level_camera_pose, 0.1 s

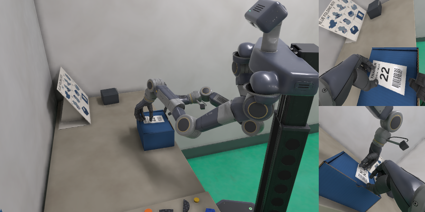R 33 698 1280, -62 78 3, -77 -61 -16, 6, tips 15 32 125, 15 62 125, 7 43 74, -10 40 66, -21 39 59. L -83 715 1241, 14 99 -9, 82 -17 -55, 33, tips 15 -24 125, 21 -72 125, 4 -71 126, -12 -70 122, -27 -73 109. Base. Camera 816, -1 46 89, 100 2 0
R508675570438578503423439484006t500500500i500500500m500500500r500500500l500500500 L479679560514599491582483445033t500500500i500500500m500500500r500500500l500500500 B500500500

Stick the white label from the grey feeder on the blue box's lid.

Rt500500499i500499500l500500499 L479681559516598490582481446041i500490501m499494502
